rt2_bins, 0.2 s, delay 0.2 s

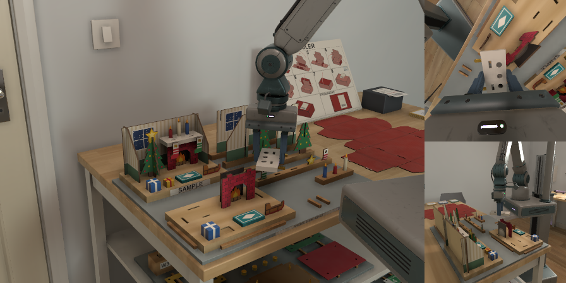R 334 310 132, 0 0 -100, 48 88 0, 47. Camera -577 711 549, 90 -26 -36, -27 -96 1

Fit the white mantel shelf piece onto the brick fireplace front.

0 128 138 131 128 128 98 165
